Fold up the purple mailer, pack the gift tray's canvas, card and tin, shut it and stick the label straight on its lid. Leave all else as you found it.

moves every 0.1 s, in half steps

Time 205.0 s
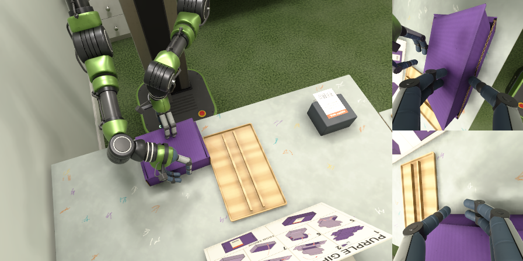C562 R470725326544588482412538471024t500479645i512520646m488521646e405658411 L455719365508587452452546575042t500529645i512473646m488467646e482670462

L497532516512500502500t500503500i500496500m500502500
L497538514t500503501m500503500
Rm500499500 L499536510m500504500
L499532508m500505499
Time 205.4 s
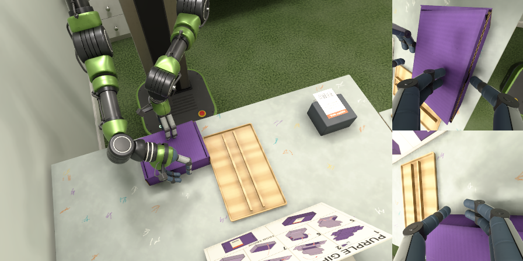C562 R470725326544588482412538471024t500479645i512520646m488521647e405658411 L455725367508590456452542577048t500532645i512469646m488465647e482669461

L500522506m500506499
Lm500507499
L501506504m500508499
hold
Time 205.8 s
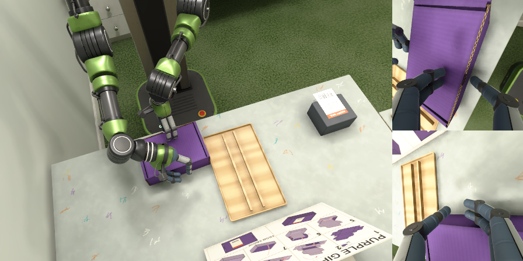C562 R470725326544588482412538471024t500479645i512520646m488520647e405658411 L455728368508590456452542577048t500532646i512469646m488466647e482669462

Lm500508499
Lm500508499
R499492502t500503500i500496500m500495500 L501494503496500501500t500495500i500504501m500507500
R495466490t500504500 L502460507476498496500t500487500i500511501m500513500
R486438480t500504500i500496500m500495500 L510422514454498492500i500512500
